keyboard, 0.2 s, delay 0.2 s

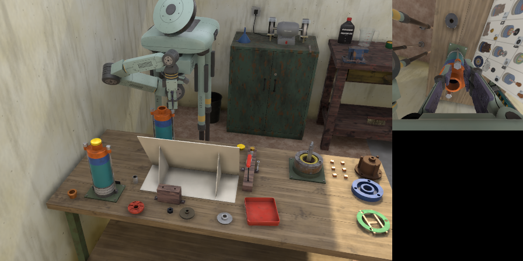R -122 823 1569, 0 100 0, 5 0 -100, 27. Base. Camera 1142, 0 53 85, 100 0 0

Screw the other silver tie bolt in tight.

> a1 f15 w1
